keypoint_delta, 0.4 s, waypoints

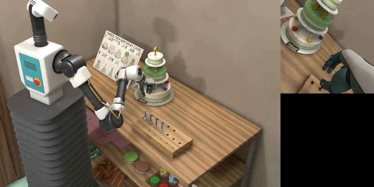R 39 1233 1791, 5 100 -2, 67 -2 75, 21, tips 15 29 124, 24 65 125, 6 65 125, -10 40 66, -22 39 59. Base. Camera 1443, 0 57 82, 100 0 0

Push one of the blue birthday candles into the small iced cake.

R499571445482499505495501504t500500500i500500500m500500500r500500500l500500500 B500500500
